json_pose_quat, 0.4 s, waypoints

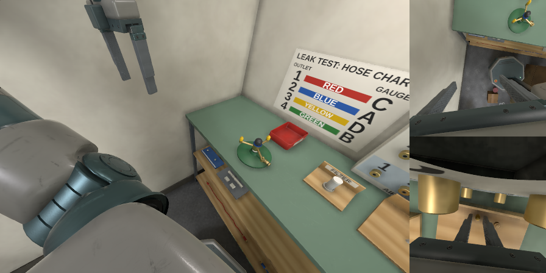R 574 -400 25, 0 1 -100, -31 -95 -1, 31. L 289 448 327, 0 0 -100, 0 -100 0, 128. Base. Camera 116 53 488, 55 46 -70, 64 -77 0
{"right": {"position": [0.574, -0.400, 0.025], "rotation": [0.003, -0.988, 0.156, 0.001], "gripper": 0.031}, "left": {"position": [0.289, 0.448, 0.327], "rotation": [0.001, 1.000, 0.000, -0.001], "gripper": 0.128}, "base": [0.000, 0.000, 0.000]}

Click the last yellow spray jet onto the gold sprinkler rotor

{"right": {"position": [0.573, -0.400, 0.025], "gripper": 0.000}, "left": {"rotation": [0.001, 1.000, 0.000, 0.000]}}
